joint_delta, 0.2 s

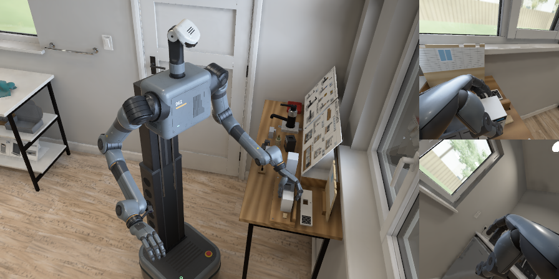R joints -42 14 8 114 -6 8 26, 401 -441 1074, 70 -13 -70, 69 -13 71, 63, tips 17 7 124, 27 86 125, 6 86 125, -16 86 121. L joints -12 21 -13 96 13 -27 57, 531 268 950, 33 -52 -79, -86 -51 -2, 63, tips 17 -7 124, 27 -86 125, 6 -86 124, -16 -86 121. Torso joints 904. Base. Camera 1100 -911 2240, -54 58 -61, 72 69 2

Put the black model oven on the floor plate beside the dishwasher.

R500500500500500500500499t500500500i500500500m500500500r500500500 L485518509565506453511500t500501500i500500500m500500500r500500500 B500500500
